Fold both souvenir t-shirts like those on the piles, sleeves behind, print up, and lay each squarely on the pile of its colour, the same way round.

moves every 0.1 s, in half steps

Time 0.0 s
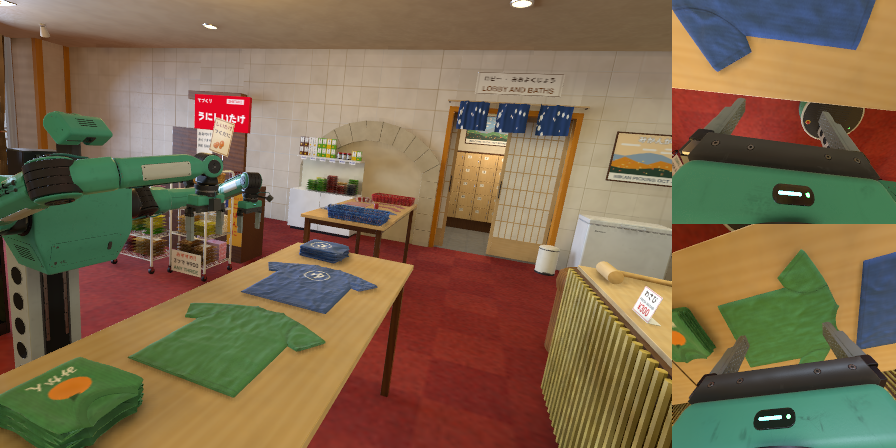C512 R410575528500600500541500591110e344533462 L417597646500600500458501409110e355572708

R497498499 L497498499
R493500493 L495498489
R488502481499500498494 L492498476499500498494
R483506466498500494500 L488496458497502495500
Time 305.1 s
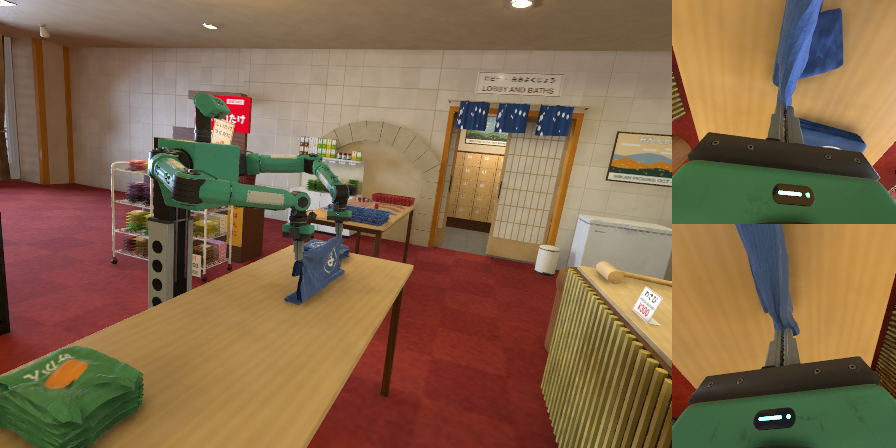C512 R479604582509600497593491465002e389541546 L518605685509600497407509535003e473523766

R481510507498500497500 L481510507
R475514509 L475514509498500497500
R471518511500500496500 L473518510e498502508
R473520510498500494500 L471522511500500496500
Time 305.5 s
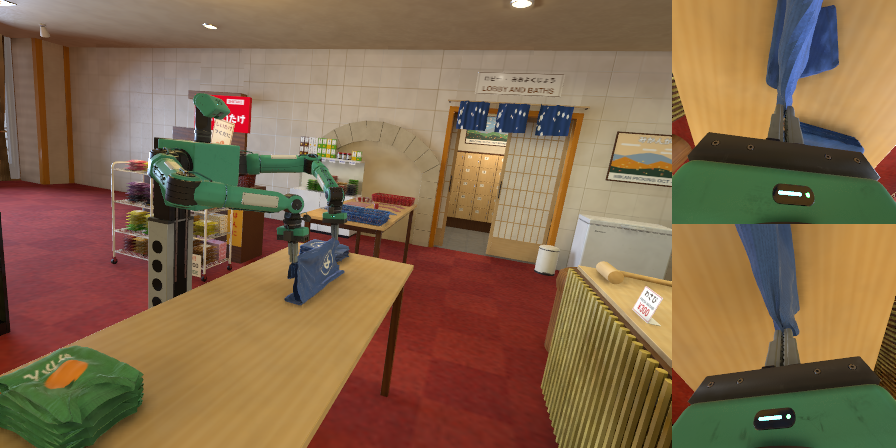C512 R474607584512599496593488465002e386543544 L513608687511599496407511535003e472524769

R473524510 L474522512498500494500
R476526510500500496500 L475524509497500495500
R476528510498500494500 L478528509497500495500
R478530509497500495500 L478530509498500494500
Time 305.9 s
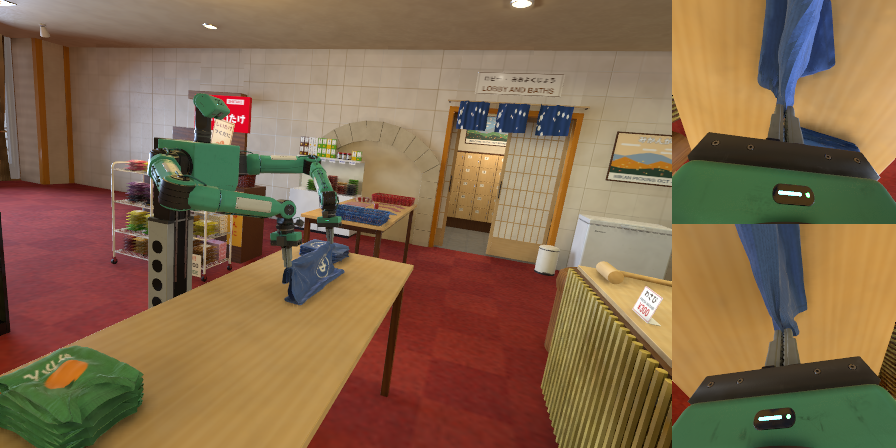C512 R469614586515599495592484465002e382546542 L508615689515599494407516534003e471525773

R478530509497500495500 L478530509498500494500
R476528508498500494500 L476528508498500494500
R476528508498500494500 L478528509497500495500
R475528509498500494500e491508496 L476528510497500495500
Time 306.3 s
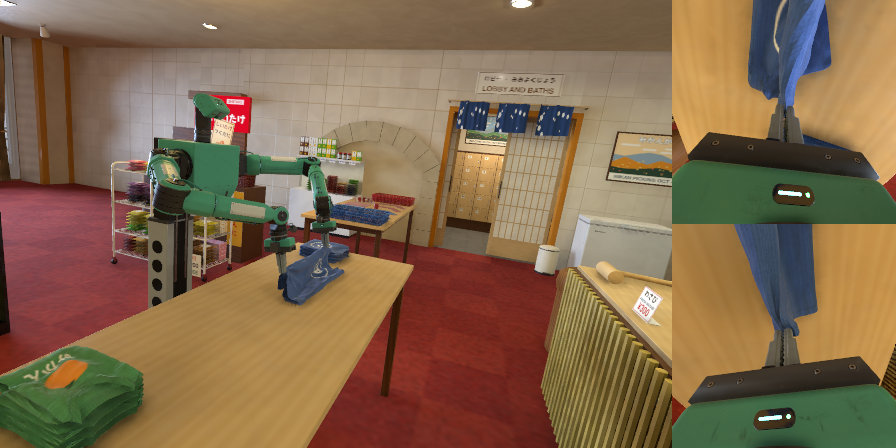C512 R464620587519598493592480465002e378549540 L503621690519598493408520534003e470528775

R476526510498500494500 L476528510498500494500e498510508
R474524512497500492500 L475524509497500492500e499506503
R471524511496500493500 L473522510497500492500
R469522510497500492500 L470522512497500492500
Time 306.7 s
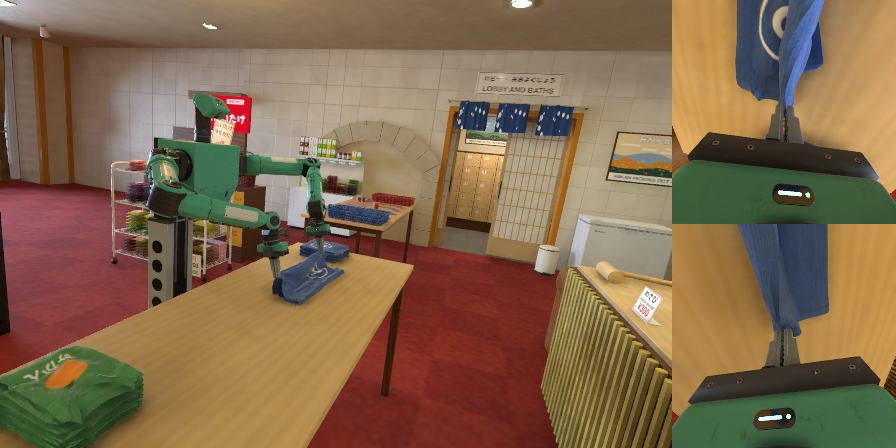C512 R459626590524597491590474466002e375551539 L498627692524597491409525534003e470530778

R470520512497500492500 L470520512496500490500
R470520512497500492500 L470520512496500490500
R470522512497500492500 L470522512497500492500
R470522512496500490500 L470522512497500492500
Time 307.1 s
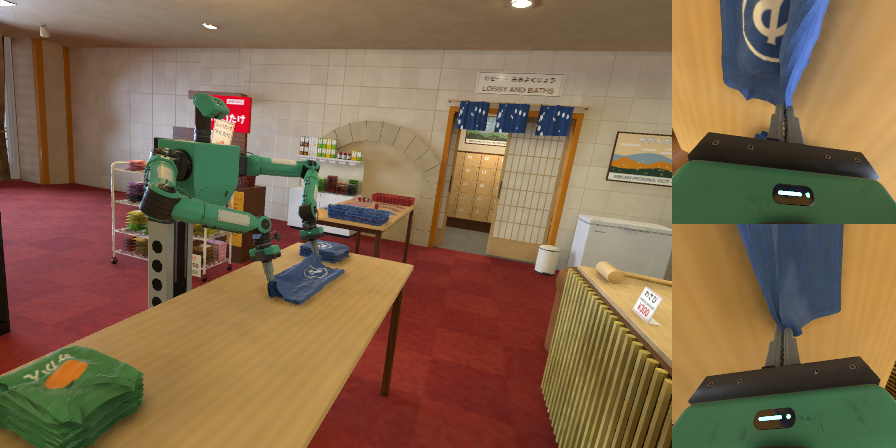C512 R453631592530595489589468466002e371554537 L491632695530595489411532533003e469534781

R470522512495500492500 L470522512496500493500
R471522511496500493500 L471522511496500493500
R473524510497500492500 L471524511497500492500
R475526509497500492500 L475524509497500492500
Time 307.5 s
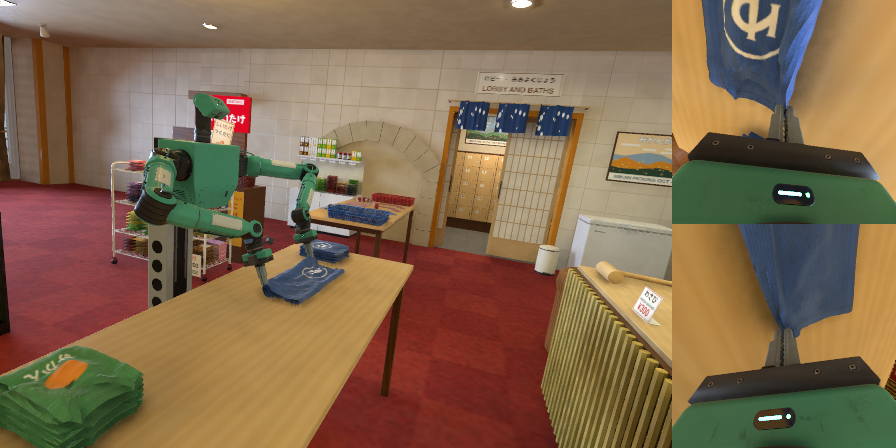C512 R447636594536593487586462467002e367557537 L485637697535593487413537532003e467538783

R475526509498500494500 L476524508497500492500
R481522507498500494500 L481522507497500492500
R485518507498500494500 L485520507
R489512505498500497500 L489516505498500497500
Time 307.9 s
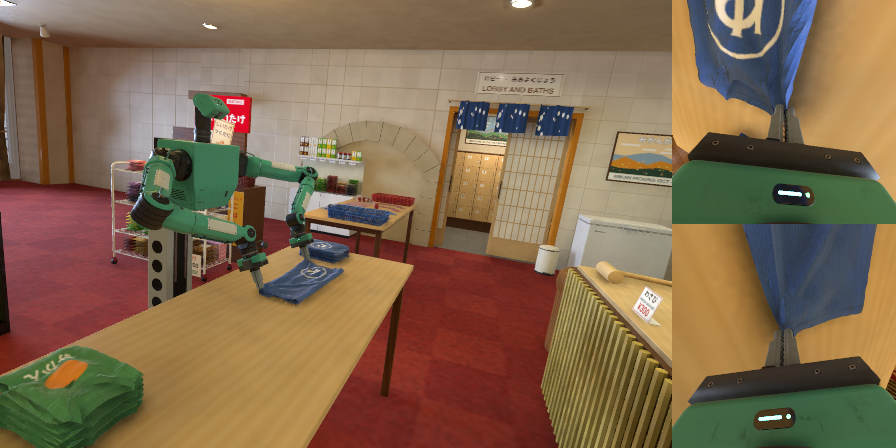C512 R444641595539591486585458468002e365561537 L482642698539591486415541532003e466543785

R492510503499500498500 L492510503498500497500
R497506502499500498500 Le503498493
hold
R497498499
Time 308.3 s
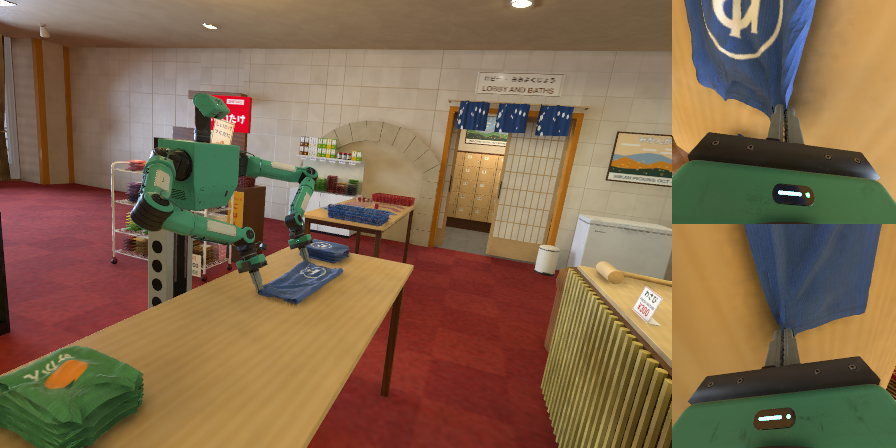C512 R443642596540591485585458468002e364562537 L481643698540591485415542531003e467544784

hold
hold
hold
hold
hold
hold
hold
hold
hold
R498498501
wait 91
R498498501500500500510 L498498501500500500510
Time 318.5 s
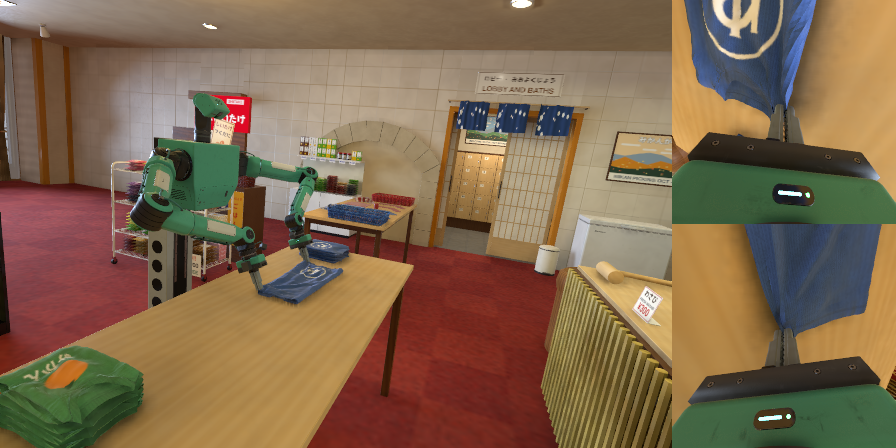C512 R443642596540591485585458468002e364562537 L481643698539591485415542531005e467544784

L498498501500500500509
hold
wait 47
R498498501500500500512 L498500501500500500512
hold
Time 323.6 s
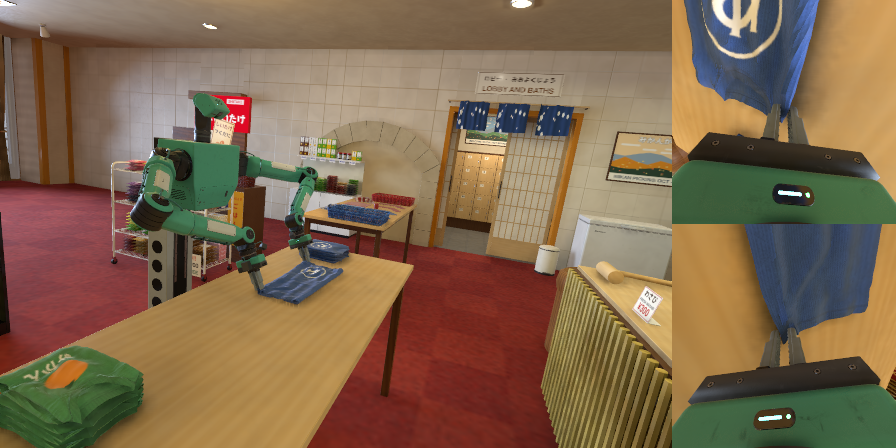C512 R443642596540591485585458468016e364562537 L481643699539591485415542531018e467544784

hold
hold
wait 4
R496496500 L497494499
R494492502 L496490500
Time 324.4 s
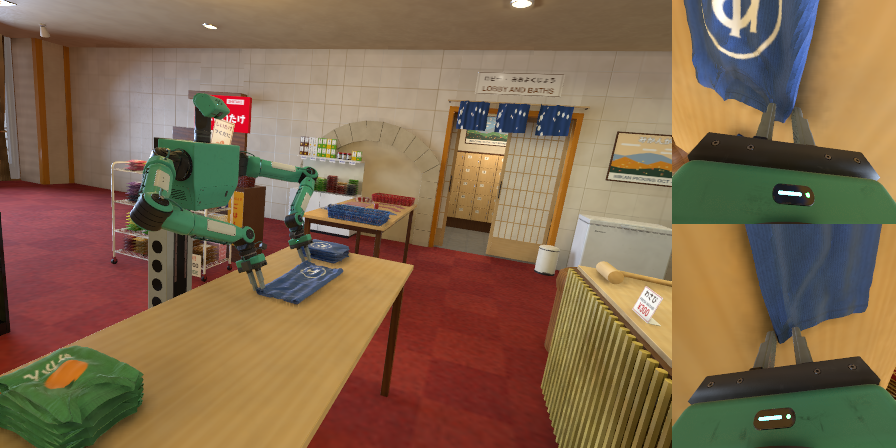C512 R443642596540591485585458468024e364562537 L481643698539591485415542532024e467544784

R492488503501500502500 L495486503
R490486504 L493486504501500502500
R490482504501500502500 L492482503
R490480504501500502500 L492480503502500503500
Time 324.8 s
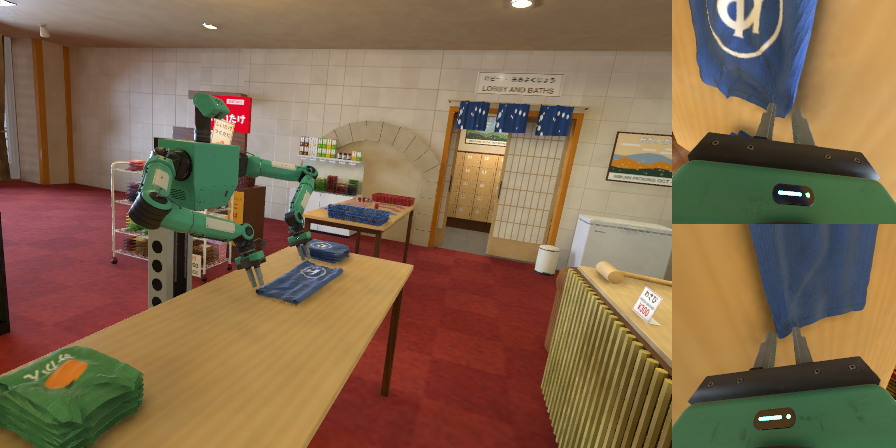C512 R441639596538591486585459467024e363561536 L480640699538591486414541532024e466542785

R492480503500500504500 L490478504502500503500
R493478504500500504503 L490476504500500504503
R497476502503504505500 L494476502500498504500
R498474501504508507503 L496476500502492506503
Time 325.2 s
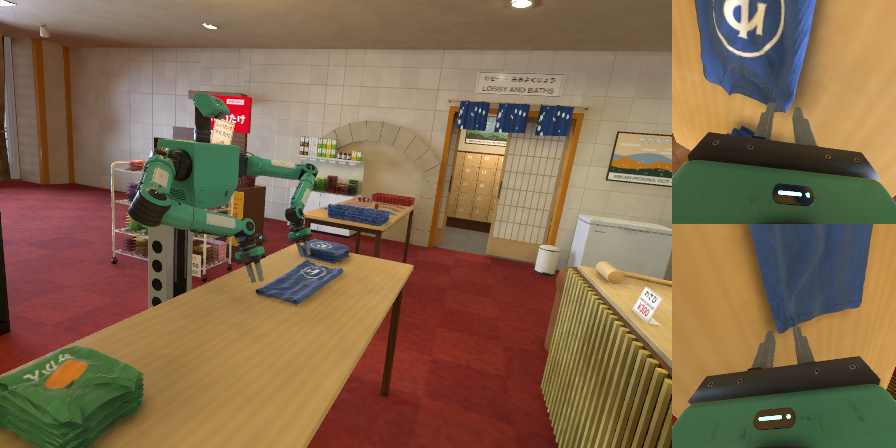C512 R440634597535593487586463465030e363559536 L479635699535593487413538531030e466539787

R508474502504516510500e527484505 L494474494501484509500
R519474504505522511503 L494472487499478513503
R533472503503526512500 L493472481500476514500
R538472504503526512503 L491474475500476514503
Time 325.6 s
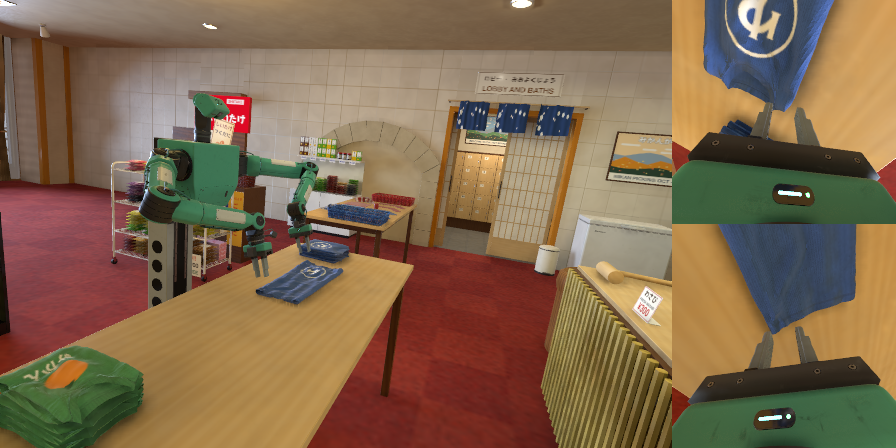C512 R445629597524596485582471450036e370556538 L478629696528596492406529516036e467536784

R545474507505526511500 L490474469499474513500
R549476510506526513503 L487476468499474513503e514492463
R551478510505526511500 L486480466499476513500e514490463
R551482513505526511503 L488482465499476513503
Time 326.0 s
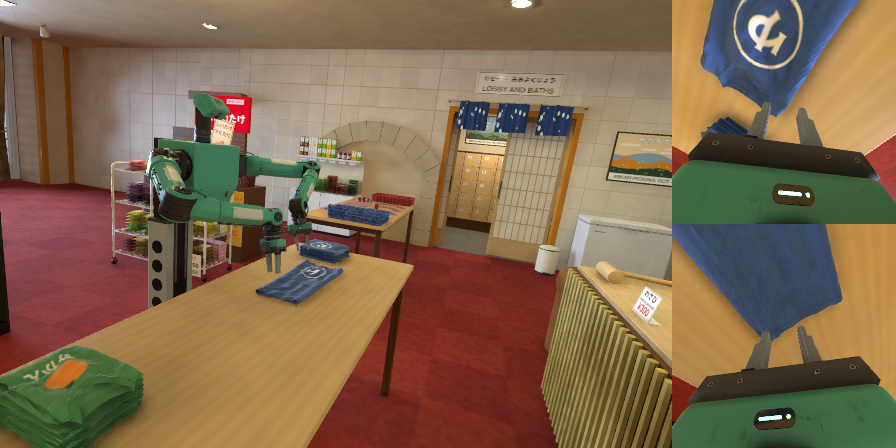C512 R456624599512598485573481434042e382555543 L476625689520598495402520498042e470535777

R547488515505526511500 L488488465499474513500
R541494517505526508500 L489494467497472511500
R540496518504530507500 L489498464495470508500
R541496519503532505504 L491498463493470504504
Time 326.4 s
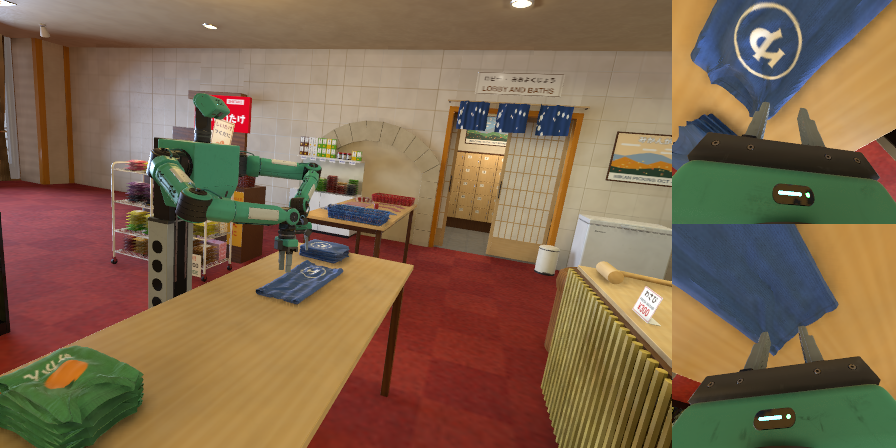C512 R466623603502599487558488419046e392556551 L474624681514599496404512476046e472536770

R543498523503534505500 L491498463494468502500
R545500526505534504500 L493500462494468502500
R545500526505534504500 L493500459492468503500
R544500529505534504505 L495500458493468504505e506512461
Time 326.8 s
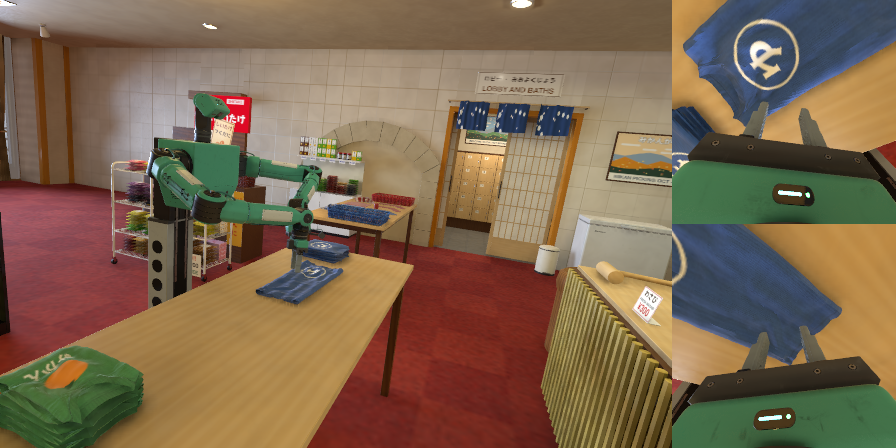C512 R476623608495600491536493407051e401558560 L473624673513599495412509453051e474539763

R544498532503532505500 L495498458495468503500e506510461
R540500534503532505500 L495498458494468502500e504514462
R537500533504534502500 L493500459492468503500e503516463
R535500533504534502504 L494500461493466504504e502516466
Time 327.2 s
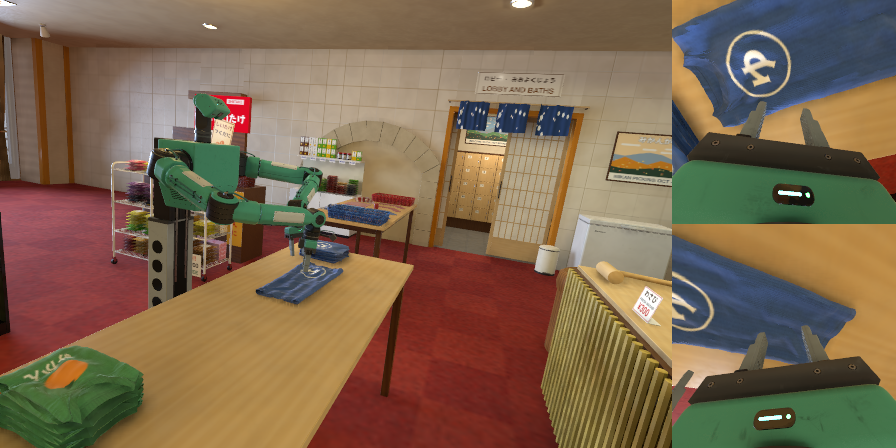C512 R485624615490599496511497401055e409560570 L472624663512599493426504433055e475542755

R530500533505534504500 L494500461495466503500e502514466
R527500535503532505500 L495502463494468502500e501512468
R522502536502528503500 L496502464494472502500
R517502534502526503500 L495502465496476500500
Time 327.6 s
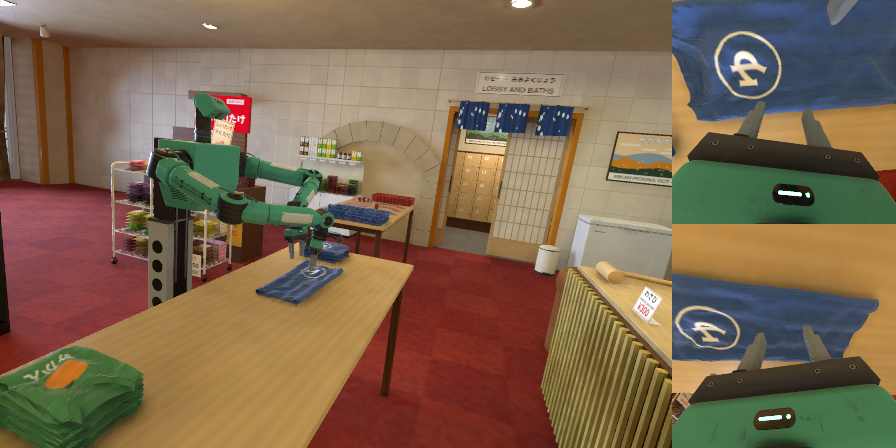C512 R491625623486599502488500401055e415561580 L472625655511599492444500417055e475544748

R511506533501522502500 L494506468497480499500
R510508531501518502503 L492508469498482497503
R509510530501516502500 L495510473498484497500
R508510528501514502500 L497510476499486498500
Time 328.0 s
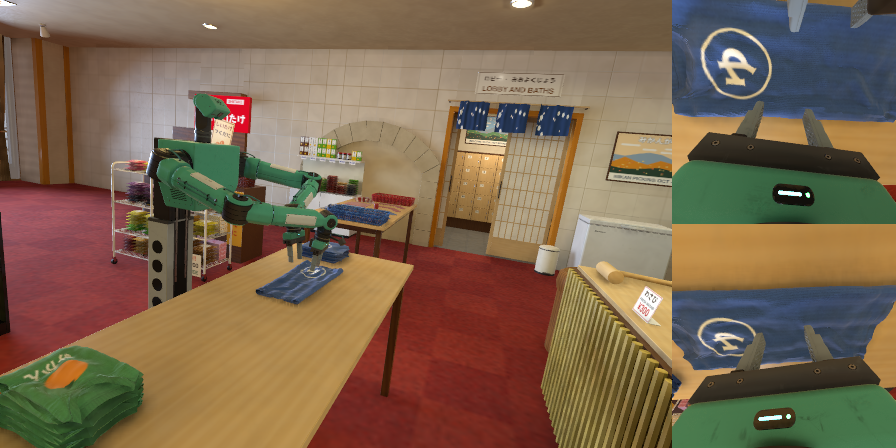C512 R494627630485599505475500403058e418563586 L471627649514599493455500411058e475547742

R503510524500512500500 L497510481499488498500
R501510521500510500500 L495508482499488498500
R500508519500510500500 L496508486499490498500
R501506516500508500500 L495506489499492498500
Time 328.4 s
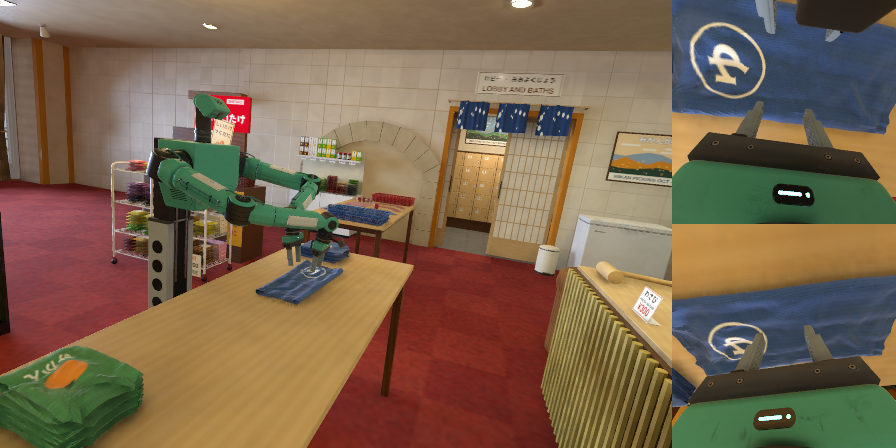C512 R495629634484599506467500406058e419564590 L471630645515599493463500407058e474549737

R500506512500506500500 L497504492
R498504508500504500500 L498502494499496498500
L498500497
R497498502
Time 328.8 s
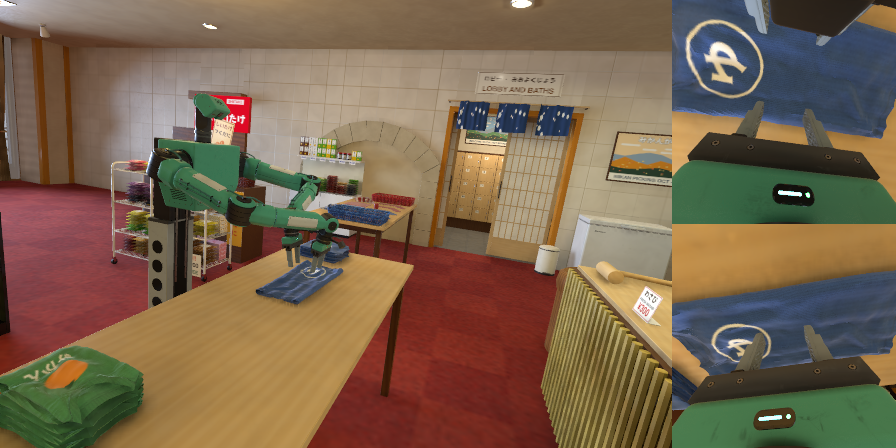C512 R495630636484599506465500406058e420565592 L471630644516598493465499406058e474550736

L497498499
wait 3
R497504499 L498506501
R497512499 L500516500
R496524500 L500526500
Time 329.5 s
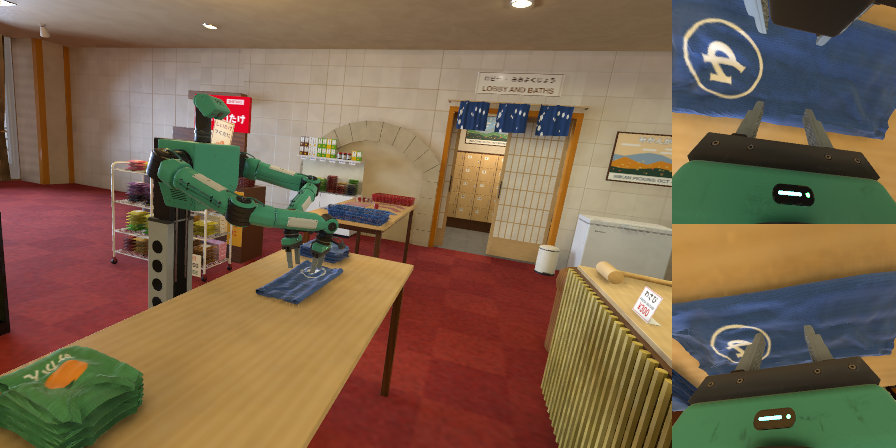C512 R495632636484599506465500406058e420565592 L471632644516598493465499406058e474552735

R496530500 L500532500
R496530500 L498534501e496516493
R496528500 L498530501e496512490
R496526500 L498528501
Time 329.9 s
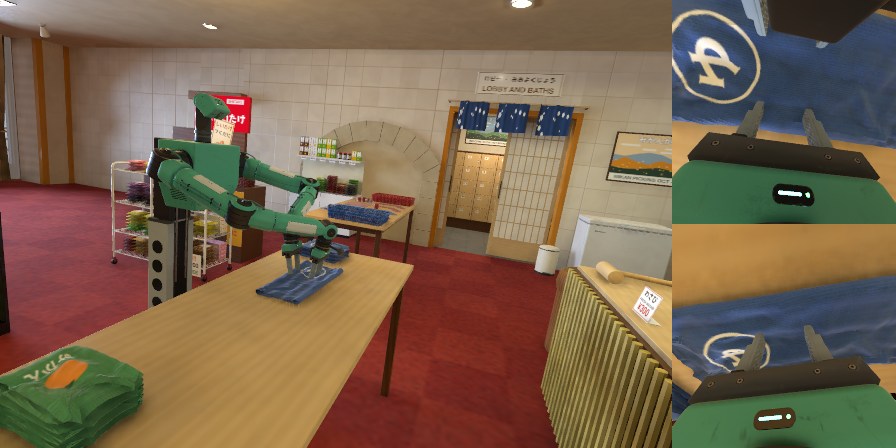C512 R494638636484599506465500406058e419568594 L471639644516598493465500406058e473555734

R497526499 L497526499
R498524501 L498524501
R498520501 L498522501
R497514499 L498516501
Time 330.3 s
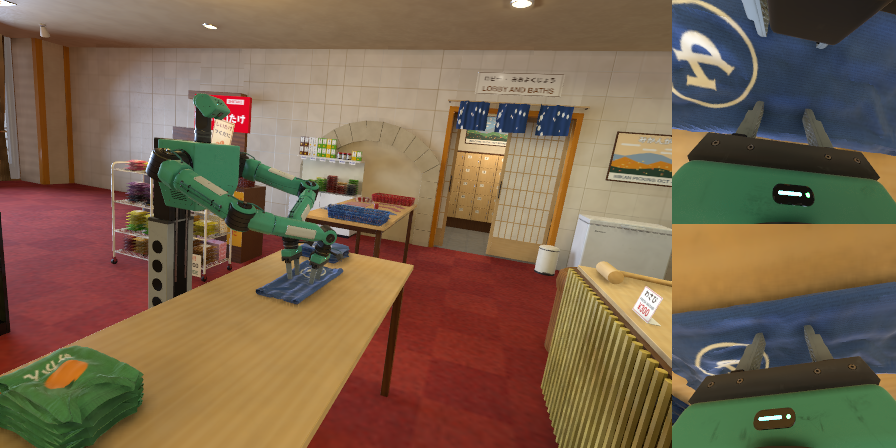C512 R494644636484599506465500406058e419571596 L471645644516598493465499406058e472558734

R497508499500500500497 L497510499500500500497
R498504501500500500509 L497504499500500500496
hold
L500500500500500500503
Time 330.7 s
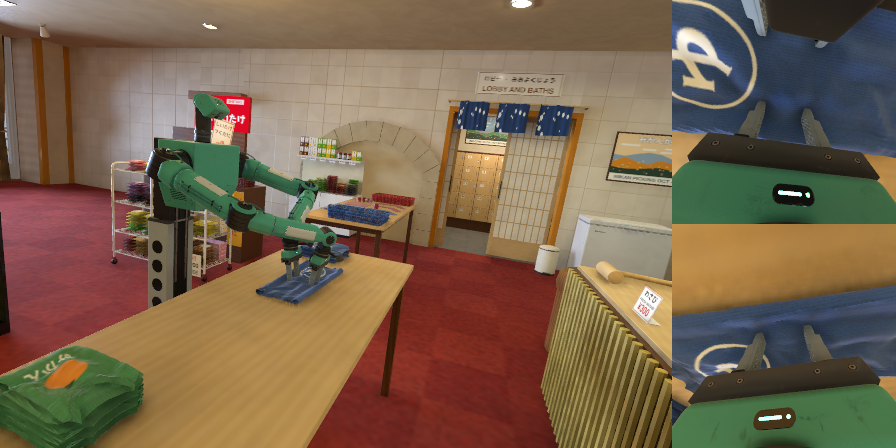C512 R494645636484599506465500406057e419571597 L471646644516598493465499406054e472559733

hold
hold
hold
hold
R497500499500500500493 L498502501500500500493
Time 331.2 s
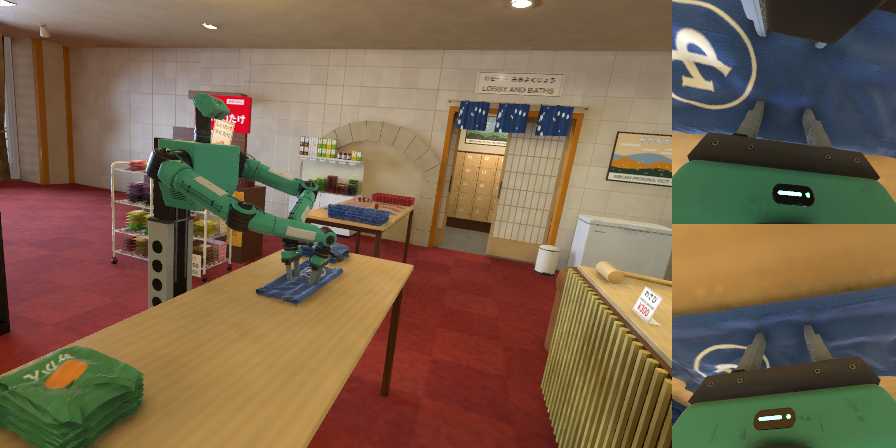C512 R494645636484599506465500406057e419571597 L471646644516598493465499406057e472559733

hold
hold
hold
R497500499500502500494 L498502501500500500494
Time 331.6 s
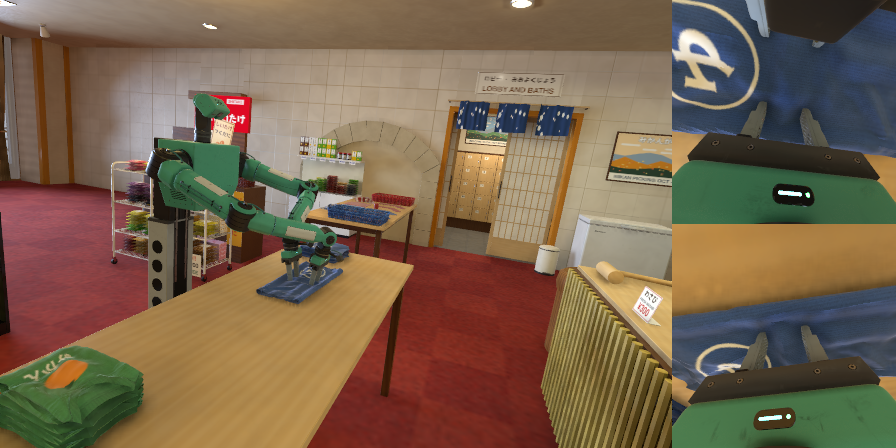C512 R494645636484599506465500406045e419571597 L471646644516598493465499406045e472559733

hold
R497500499500500500500
hold
R497500499500500500494 L498502501500500500494
hold
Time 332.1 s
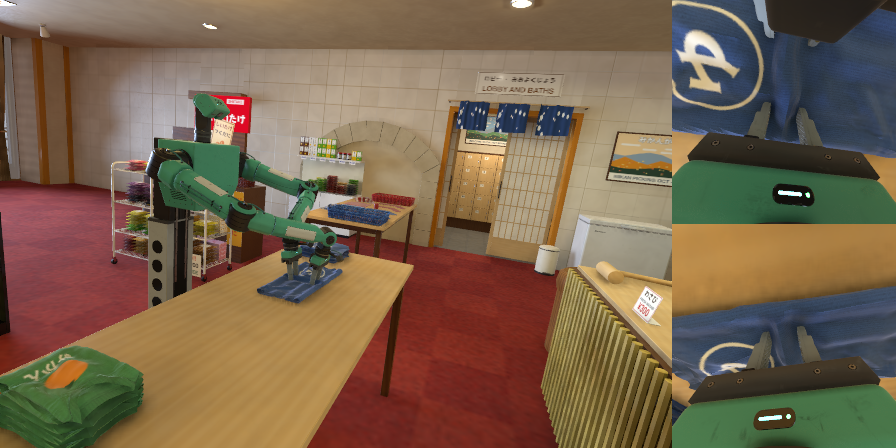C512 R494645636484599506464500407039e419571597 L471646644516598493465499407039e472559733

hold
hold
R497500499500500500493 L498502501500498500492
hold
hold
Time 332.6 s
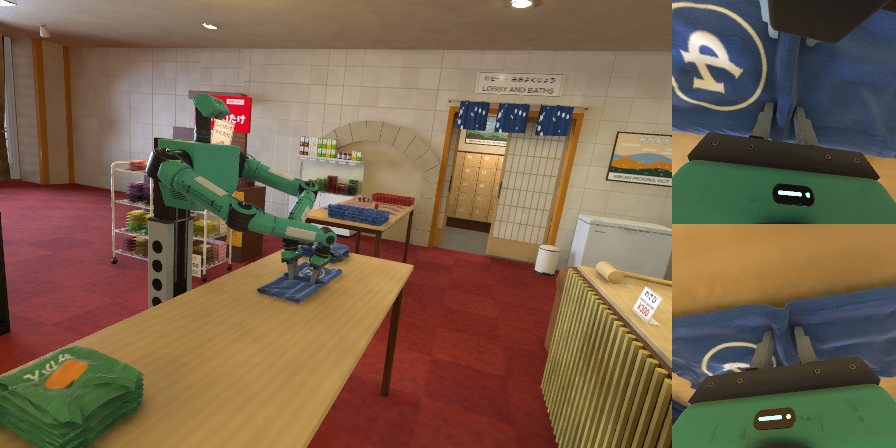C512 R494645636484599506464500407032e419571597 L471646644516598493465499406031e472559734

hold
R497500499500500500492 L497502499502500499493
hold
hold
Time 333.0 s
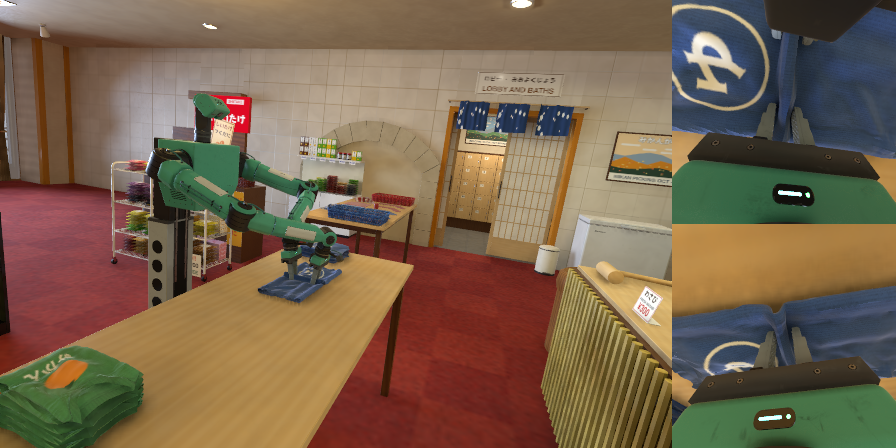C512 R494645636484599506464500407024e419571597 L471646644517598494465500406024e472559733

hold
R497500499500500500493 L498502501500500500493
hold
hold
hold
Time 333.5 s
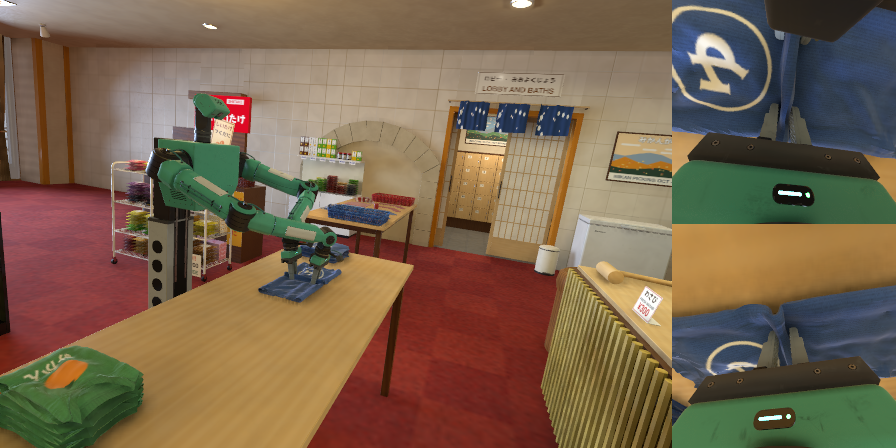C512 R494645636484599506464500407017e419571597 L471646644516598494465500406018e472559733

R497500499500500500493 L498502501500500500493
hold
hold
hold
R498500501500500500495 L498502501500500500496
